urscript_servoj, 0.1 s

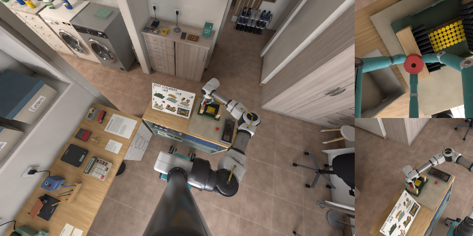R joints 83 20 -99 80 85 -77 -155, 647 -47 149, 0 0 -100, -80 -60 0, 29, tips 0 -21 198, 18 11 198, -18 10 198. Torso joints 506. Base. Camera 31 14 1185, 34 12 -93, 34 -94 0
servoj([1.4405, 0.3423, -1.7285, 1.3928, 1.4769, -1.3497, -2.7091])
rq_move(213)
set_thumb([0.000, -0.021, 0.198])
set_index([0.018, 0.011, 0.198])
set_middle([-0.018, 0.010, 0.198])
set_torso([0.506])
set_base([0.000, 0.000, 0.0000])

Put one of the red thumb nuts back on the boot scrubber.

servoj([1.4322, 0.3436, -1.7366, 1.3958, 1.4594, -1.3373, -2.7112])
rq_move(234)
set_thumb([0.000, -0.003, 0.192])
set_index([-0.008, -0.003, 0.188])
set_middle([0.007, -0.004, 0.189])
set_base([0.000, 0.000, 0.0002])
